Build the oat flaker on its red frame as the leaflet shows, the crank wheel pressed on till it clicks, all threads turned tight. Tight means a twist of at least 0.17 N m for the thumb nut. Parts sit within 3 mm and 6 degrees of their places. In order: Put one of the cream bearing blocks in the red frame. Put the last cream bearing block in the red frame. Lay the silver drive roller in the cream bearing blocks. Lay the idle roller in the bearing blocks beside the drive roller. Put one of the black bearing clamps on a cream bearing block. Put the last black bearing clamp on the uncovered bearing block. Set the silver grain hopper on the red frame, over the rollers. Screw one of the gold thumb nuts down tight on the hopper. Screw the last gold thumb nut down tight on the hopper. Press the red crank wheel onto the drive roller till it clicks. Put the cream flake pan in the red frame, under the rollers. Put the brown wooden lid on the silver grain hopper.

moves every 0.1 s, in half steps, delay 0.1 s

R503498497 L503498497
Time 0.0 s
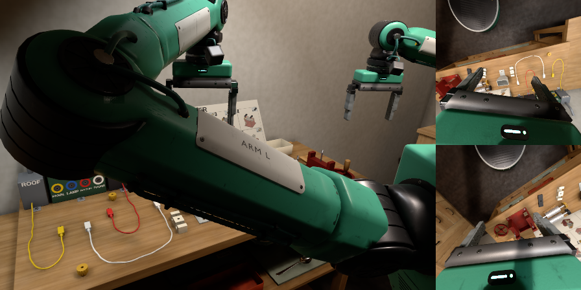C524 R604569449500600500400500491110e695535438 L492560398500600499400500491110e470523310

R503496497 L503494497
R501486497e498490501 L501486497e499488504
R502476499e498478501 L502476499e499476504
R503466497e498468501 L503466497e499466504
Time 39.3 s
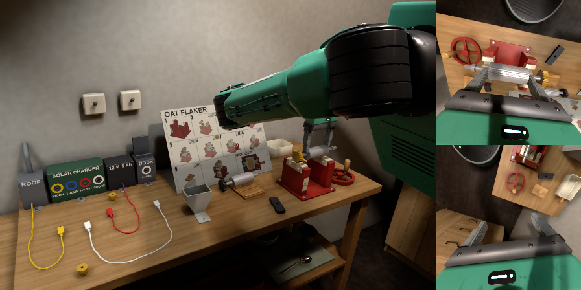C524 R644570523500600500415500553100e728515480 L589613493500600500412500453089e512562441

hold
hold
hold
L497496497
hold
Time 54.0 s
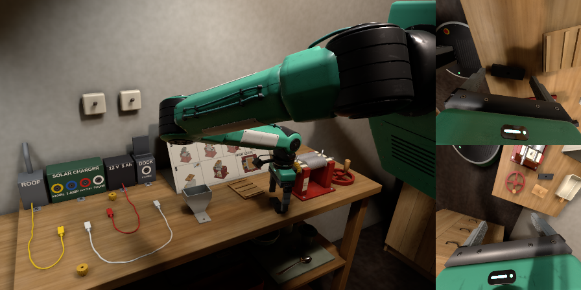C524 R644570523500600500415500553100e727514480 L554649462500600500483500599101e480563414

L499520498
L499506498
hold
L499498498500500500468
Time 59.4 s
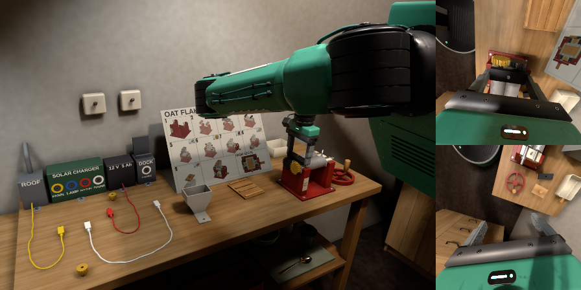C524 R644570523500600500415500553100e728515480 L573622490499600500453500588079e499554437

L499508496
L499504498
hold
hold
hold
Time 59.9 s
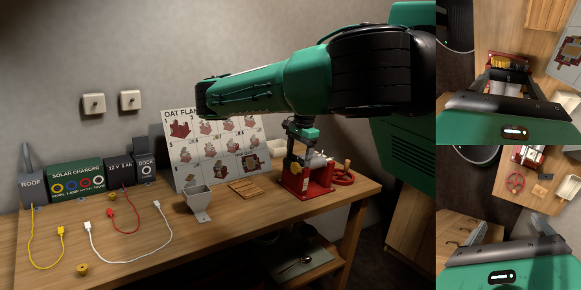C524 R644570523500600500415500553100e727515480 L573623490499600500453500588079e499555436

L499502496500500500515
hold
hold
hold
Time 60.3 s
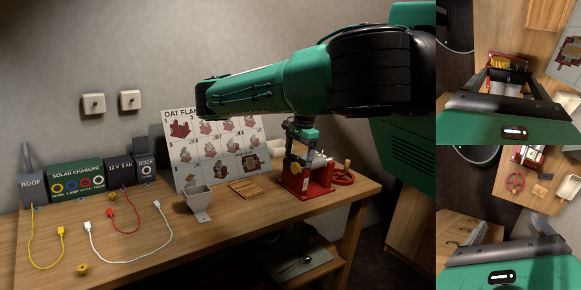C524 R644571524500600500415500553100e727515480 L573624490499600500453500588094e499555436

R489508498 L497484497
R470530505500502500500 L494460496e493476505
R449556512500504500500 L478448491e477468496
R433576516502506499500 L448454480e455474476
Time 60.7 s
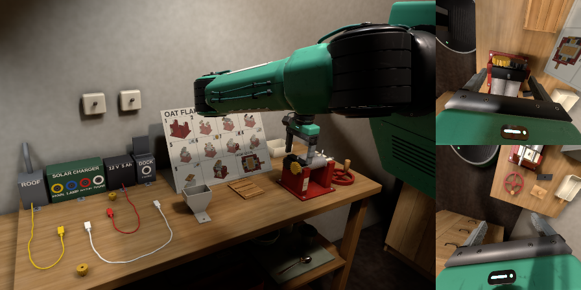C524 R640575525500600500416500554100e725516482 L573619490499600500453499588094e498553437

R423584517502508499500 L420472467499502498480e434480454
R421588516500508500500 L397484456
R423588517501508502500 L387496452500502500500
R425588516503508501500 L389504451
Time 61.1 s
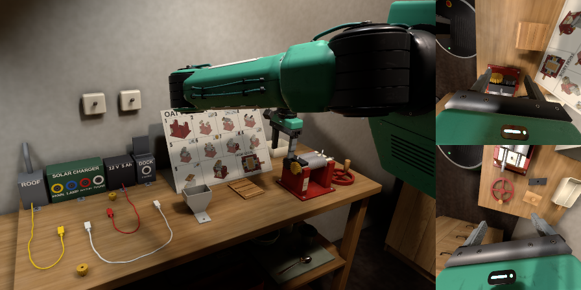C524 R624594529500600499419501558100e710522490 L554613483500600500454500589074e484548427

R428590518502508499500 L389508453500502500500
R428592518500506500500 L387512454e437482414
R428592520501506502500 L388516455500502500500
R428592520503508501500 L390516455
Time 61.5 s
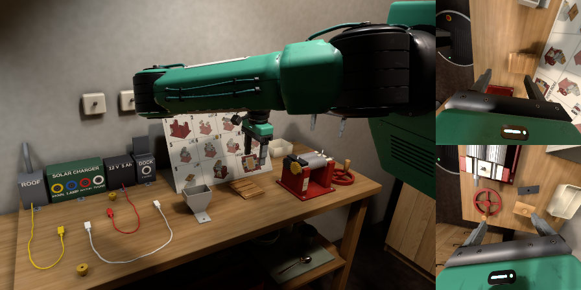C524 R608615533501600499422501563100e692533495 L530616473500600500455500589074e469545408

R432592518503508501500 L391518452501502502500
R433594516503506501500 L391522452
R445582513503506501500 L392526454500502500500
R467560508 L395530457e480488433
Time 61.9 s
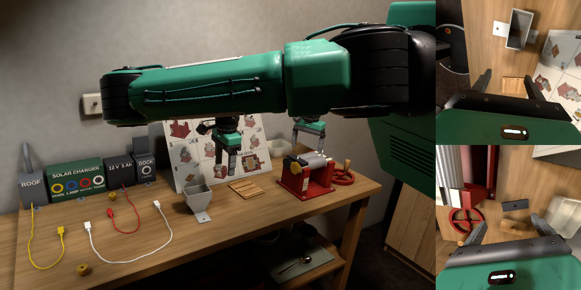C524 R592635537500600500426500567100e672546495 L505621463500600500456500590074e459543388

R485536505500502500500 L412530464
R497518503 L444526476501502502500
R501506502 L469520486
R502502499 L487512494
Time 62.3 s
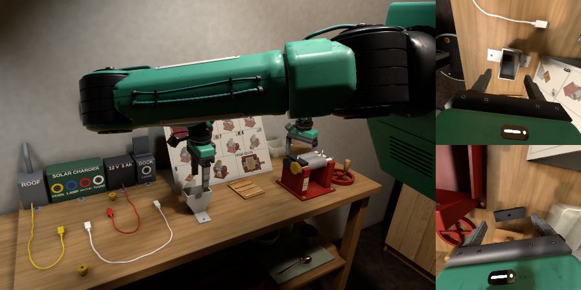C524 R589643538501600500427501568100e663552493 L488628456500600500458500591074e456541374

L497506497
hold
hold
hold
hold
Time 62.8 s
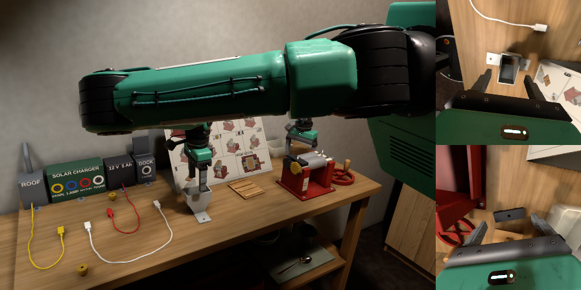C524 R589643538500600500427500568100e663553493 L487629456500600500458500591074e456541374

hold
R504498501 L504498501
L507496502
R504498499
hold
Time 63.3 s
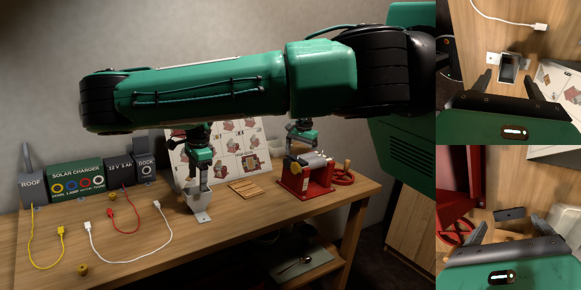C524 R589643539500600500427500568100e663552493 L488629456500600500458500591074e456541374

hold
R501516497
R501534497501500502500
R501540497
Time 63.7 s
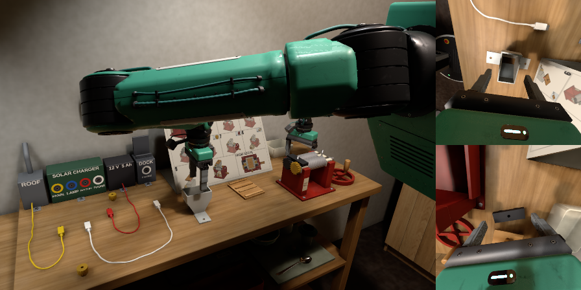C524 R589646539500600500427500568100e663553493 L488629456500600500458500591074e456541374

R503534501
R502520499
hold
hold
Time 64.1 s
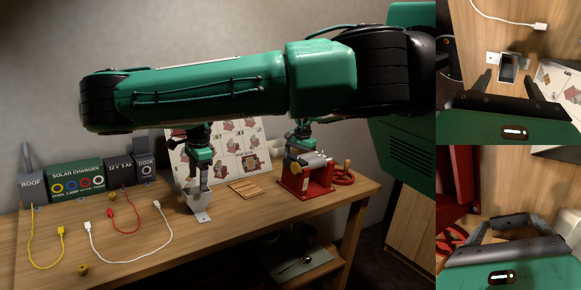C524 R589652539500600500427500568100e660558491 L488629456500600500458500591074e456541374

R502496499500500500469
hold
hold
hold
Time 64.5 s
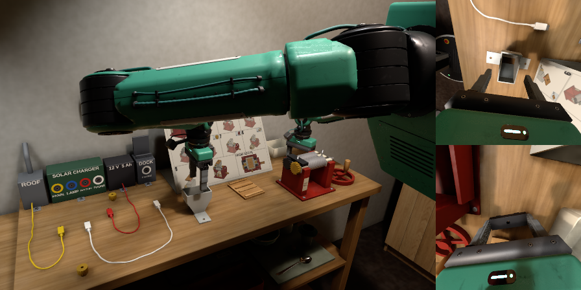C524 R589652539500600500427500568079e660558491 L488629456500600500458500591074e456541374

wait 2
R503464497
R503424497
R505390492500502500500e532436523
R507374485500504500500
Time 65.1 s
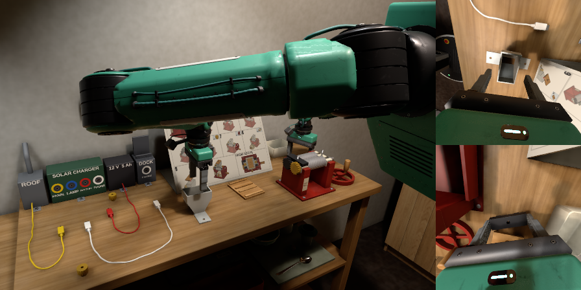C524 R589641539500600500427500568079e666549494 L488629456500600500458500591074e456541374

R509368473500506500500
R515372458500512500500
R522384437498518501500
R528400418498522501500
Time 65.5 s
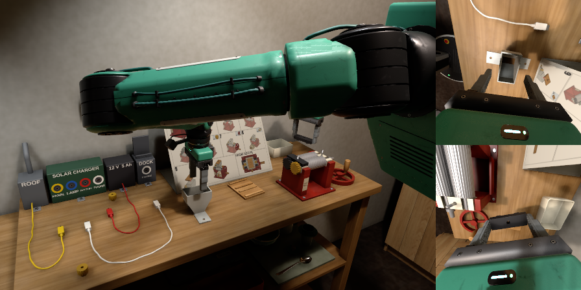C524 R591614532500600501432499573079e678534497 L488629456500600500458500591074e456542374

R533434397497528499500
R536472387497530499500
R529504409498526501500
R519522442498516501500e516508496
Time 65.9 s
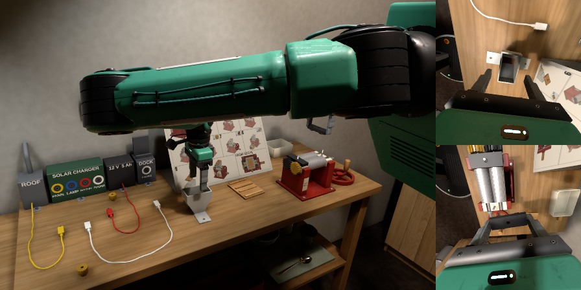C524 R597602511499600501448499585079e689530496 L488629456500600500458500591074e456542374

R511524471497508499500
R505514490
hold
R503500497
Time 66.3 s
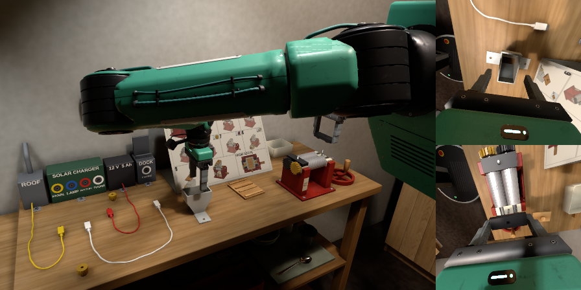C524 R599607505500600500452500588079e690531496 L488629456500600500458500591074e456541374

R503500497
hold
hold
hold
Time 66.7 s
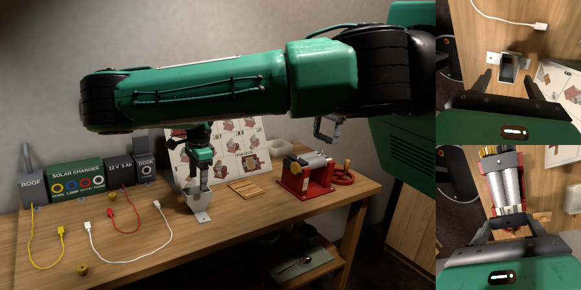C524 R599607505500600500452500588079e690531496 L488629456500600500458500591074e456541374

hold
R502518499
R503536501
R504536501
R504526499503500501500
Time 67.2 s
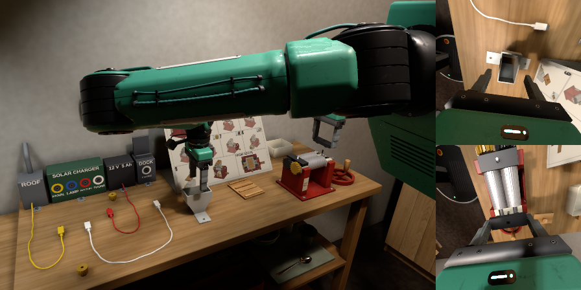C524 R599612506500600500452500588079e689533496 L488629456500600500458500591074e456541374

R501514497
R501506497
hold
hold
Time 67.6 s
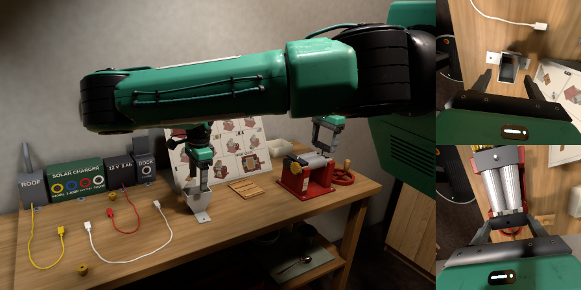C524 R599615506500600501452499588079e689535496 L488629456500600500458500591074e456541374

hold
R504502499498500501500
R504506499
R502510499
R502512499
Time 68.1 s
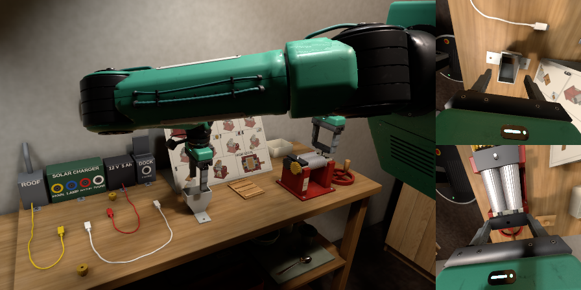C524 R599617506500600500452500588079e689536496 L488629456500600500458500591074e456541374

R502514499
R503516497
R503516497
R502516499
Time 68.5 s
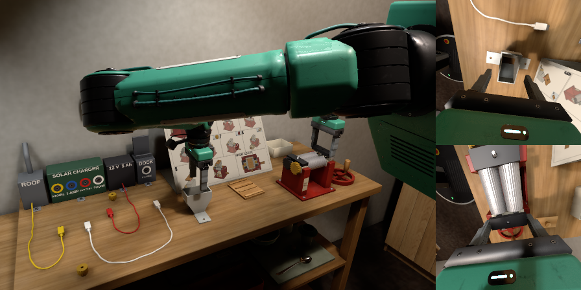C524 R599620506500600500452500588079e689538495 L488629456500600500458500591074e456541374

R502516499
R502520499
hold
hold
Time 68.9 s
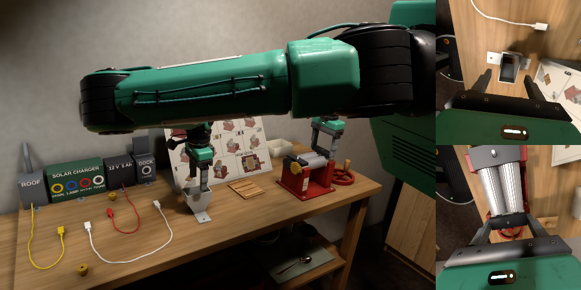C524 R599620506500600500452499588079e688538495 L488629456500600501458499591074e456541375

R504508499
R504498499
R504494499
hold
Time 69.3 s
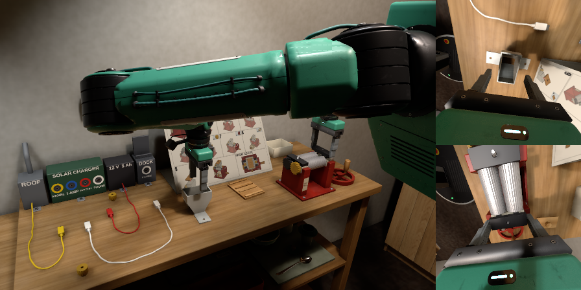C524 R599620506500600500452500588079e689538495 L488629456500600500458500591074e456542375

hold
R501500497
R501506497
R502512499
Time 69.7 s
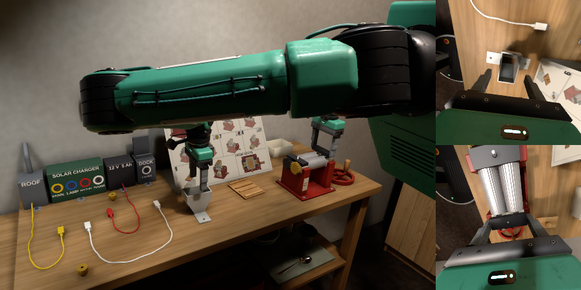C524 R599620506500600500452500588079e689538495 L488629456500600500458500591074e456541374

R504514499
R504520499
hold
hold
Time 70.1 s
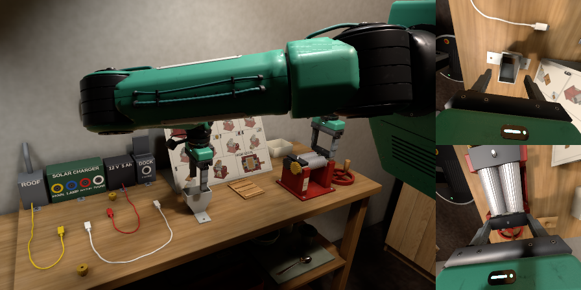C524 R599620506499600501452499588079e689538495 L488629456500600501458499591074e456541375

R504508499
R504498499
R504494499
hold
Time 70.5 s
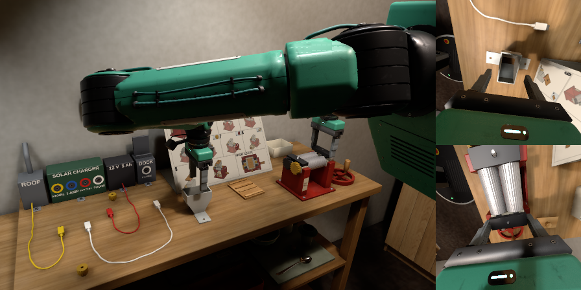C524 R599620506500600500452500588079e689538495 L488629456500600500458500591074e456542375

hold
R503500497
R501506497
R502512499
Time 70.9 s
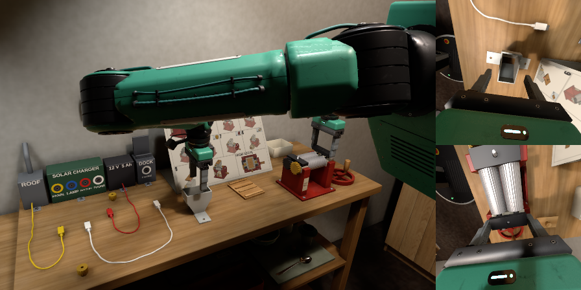C524 R599620505500600500452500588079e689538495 L488629456500600500458500591074e456541374

R502512499
R504512499
hold
hold
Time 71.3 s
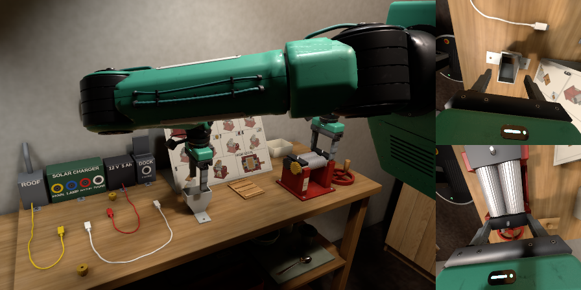C524 R599623506500600500452500588079e689540495 L488629456500600500458500591074e456541374

hold
R501498497500500500515 L499516498498500501500
L499534496
R502500499 L499542496
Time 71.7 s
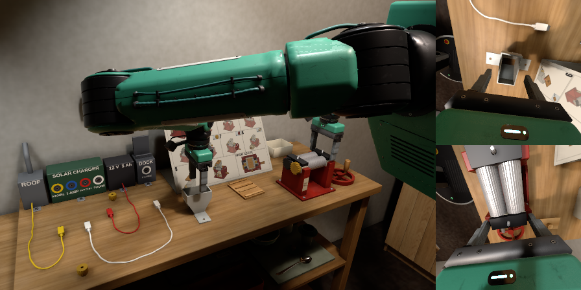C524 R599623505500600500452500588094e688540495 L488633456500600500458500591074e456543375

L499544496
L501540497
L503534497
L504518499
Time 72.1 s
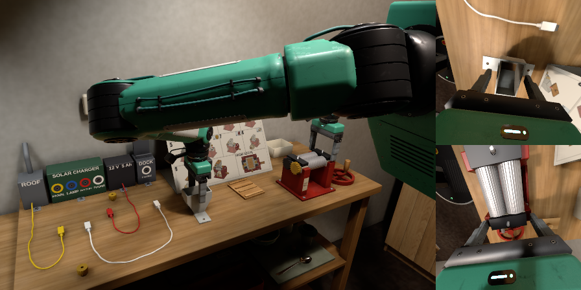C524 R599623506500600500452500588094e688540495 L487642456500600499458500591074e457547377

hold
hold
L501496497500500500469
hold
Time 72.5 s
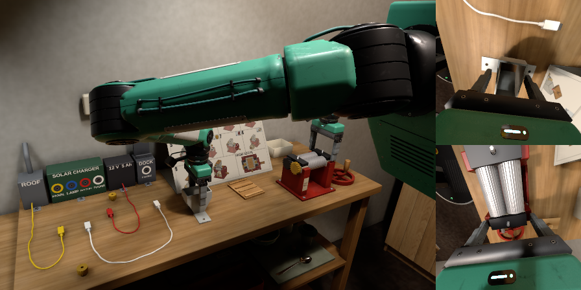C524 R599623506500600500452500588094e688540495 L487642456500600500458500591072e458547377

L502498499
hold
hold
L501498497500500500493
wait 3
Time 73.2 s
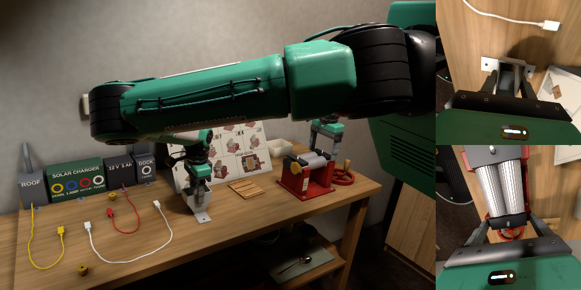C524 R599623506500600500452500588094e688540495 L487642456500600500458500591050e457547377

hold
hold
L501500497
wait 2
R504472499 L506468500500498500500
R508448504 L517436505500494500500
R526448520500508500500e522468501 L544414516500480500500e499476520
R548462540500516500460 L574408528500468500500e504480541
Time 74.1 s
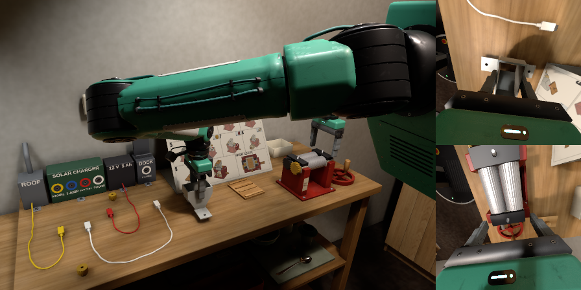C524 R600616506500600500453500588094e691535495 L489634456500600500454500589050e457543377

R571482561500522500460 L595414538500460500500e513494559
R585502576501526502462 L604428541500454500500e520500572
R587514577501528502500 L607440542500452500500
R587520577502528499500 L609444543499450498500
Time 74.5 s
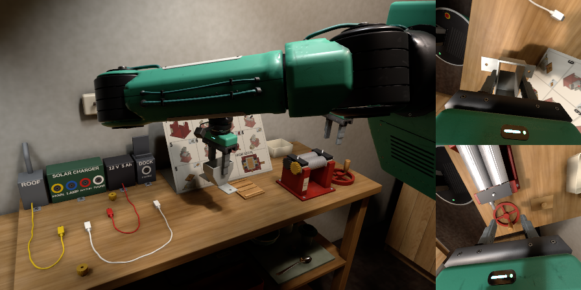C524 R616614521499600500469500595046e704533492 L509617465500600500429500570050e460542391

R585526576502528499500 L611450543499448498500
R585532576502528499500 L612454545500446500500e548506597
R582540573502528499500 L612458545500448500500e557504598
R578544568502526499500 L614460546499448498500e564506596
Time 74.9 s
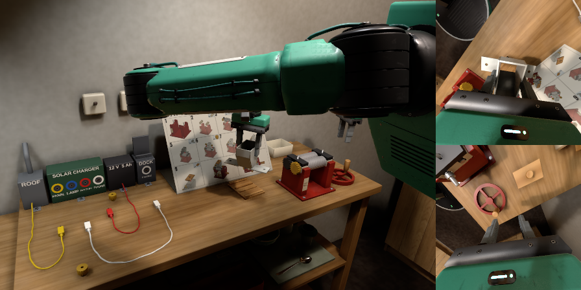C524 R631619536499600501487499599046e709536490 L530608473500600499409500542050e467544406

R556538548502518499500 L616466543499446498500e569508590
R534532528502510499500 L616470545502444499500e580508590
R515518512502504499500 L614474544502446499500e586508586
R505508502 L616480545500446500500e593508581
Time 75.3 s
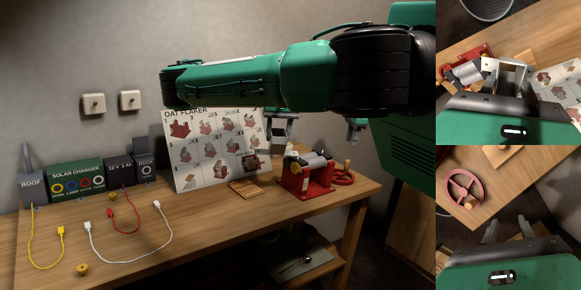C524 R644628547500600501501499600046e711539488 L555601484500600499400500503050e482545426

R501504497500500500500 L614490544500446500500e599512573
L609498541502448499500e596516561
L581512530501460497500e574516541
L547520517501476497500
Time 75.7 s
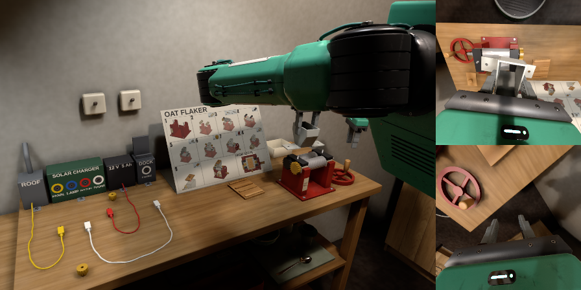C524 R645630548500600501502499600046e711540488 L583599495500600499408499460050e507548444

L517516507502490499500
L502510499500496500500
R497496497 L499504498
L501502497
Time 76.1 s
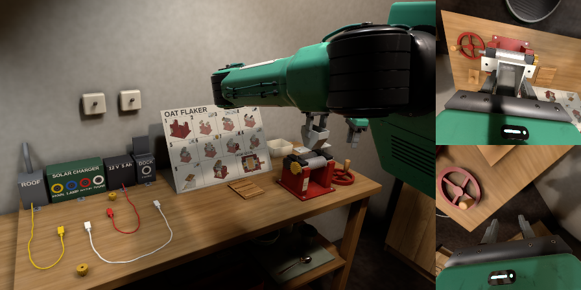C524 R645630548500600501502499600046e710540488 L587602497500600499412500453050e509549445

hold
hold
hold
hold
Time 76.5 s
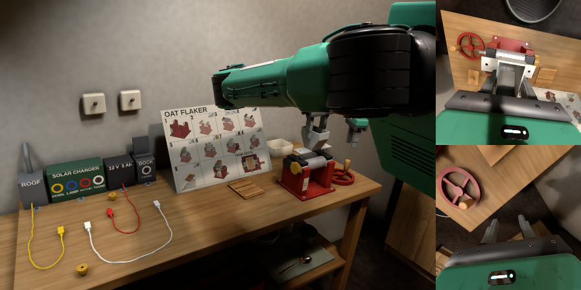C524 R645630548500600501502499600046e710540488 L587603497500600499412500453050e510550445

hold
L497498497
R496498495 L494498496
R494496496
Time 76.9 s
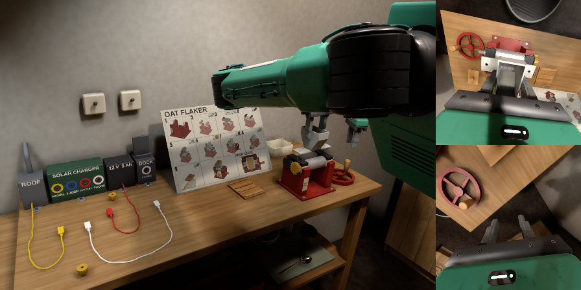C524 R645630548500600501502499600046e710540488 L587603497500600499412500453050e510550445

hold
hold
hold
L499504498503500501500
R499498496 L498512501
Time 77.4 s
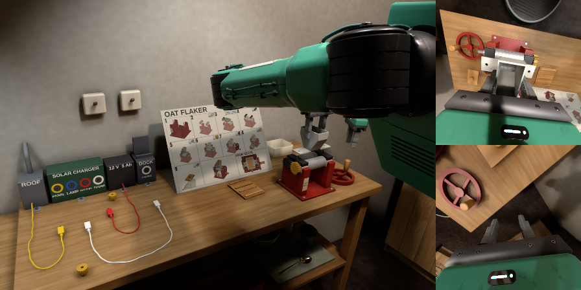C524 R644630548500600501502499600046e710540489 L586603497500600499412500453050e509550445

L500510500
L499502498
L499498496
hold
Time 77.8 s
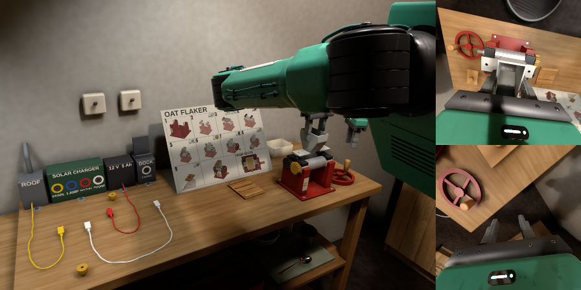C524 R644630548500600501502499600046e710540489 L586605497500600500412500453050e510551444

hold
L497504497501498502500
L497508497
L499510498
L499510498
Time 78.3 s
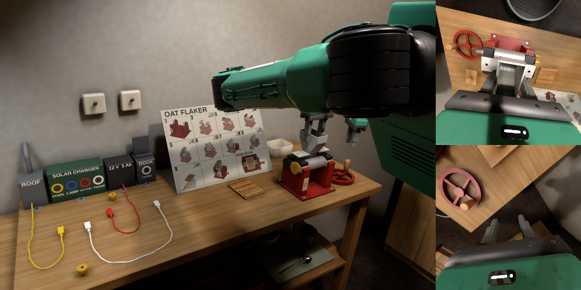C524 R644630548500600501502499600046e710540489 L586607497499600500412499452050e510551444

L499510496
L499510496
L499508496
L499504496
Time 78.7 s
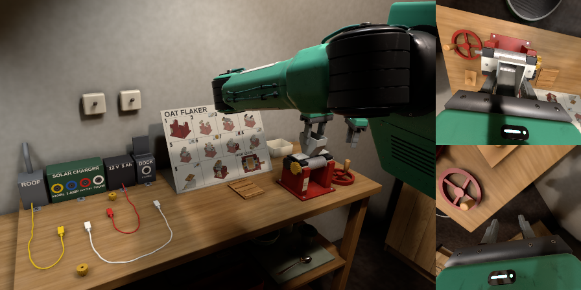C524 R644630548500600501502499600046e710540489 L586609497499600500412499452050e510553444

L499502496
hold
hold
L499500496500500500516
hold
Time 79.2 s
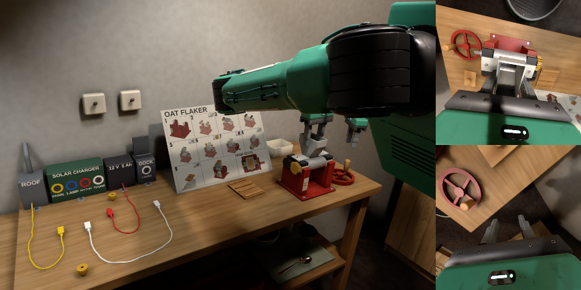C524 R644630548500600501502499600046e710540489 L586610497499600500412499452050e510553444

hold
hold
L499480498
L499450498
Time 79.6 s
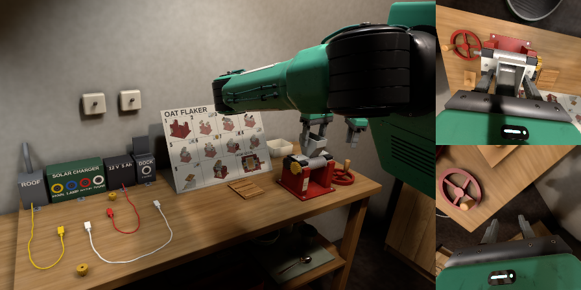C524 R644630548500600501502499600046e710540489 L586610497499600500412499452066e510553444

L491432493502498499500e487464505
L476434481502494499500
L451448465500488500500
L419470446500480500500
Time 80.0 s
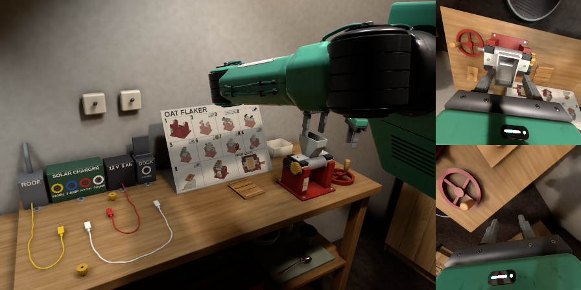C524 R644630548500600501502499600046e710540489 L584598496499600501413499451066e507547444

L399490432500474500475
L392502426500470500500e404504422
L392508426498470501500e411502418
R501498497 L394512426498470501500e413504408
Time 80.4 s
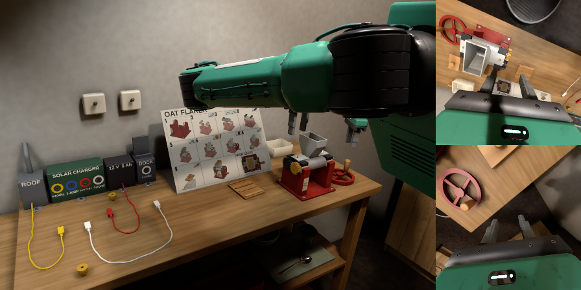C524 R644630548500600501502499600046e710540489 L562595481499600501425500433041e483547426

L396516425497472499500e419504400
L395518427500472500500e425500393
L392520426500470500500e434496388
L394522426498470501500e441492385
